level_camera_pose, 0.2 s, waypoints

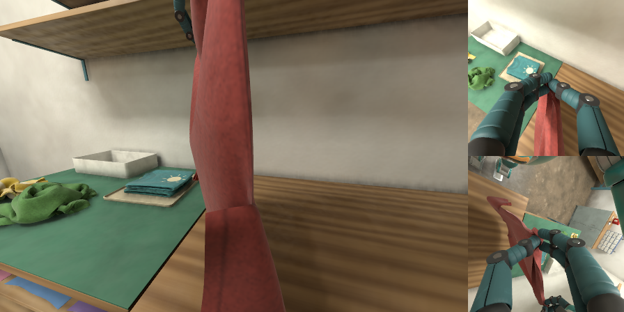R -14 -167 122, -57 82 -3, -80 -56 -21, 0, tips 0 -17 143, 12 -5 144, -12 -5 144. L -76 -167 387, -17 67 73, 97 0 23, 0, tips 0 12 145, 12 2 145, -12 -1 146. Base. Head 18 14. Camera 287, 0 25 97, 100 0 0
R497458281443582497420444479000t500500500i500500500m500500500 L481458347483567573597500523000t500500500i500500500m500500500 B500500500 E500500

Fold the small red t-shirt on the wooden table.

Rt500520491i500485491m500486491 Lt500475486i500517489m500519488
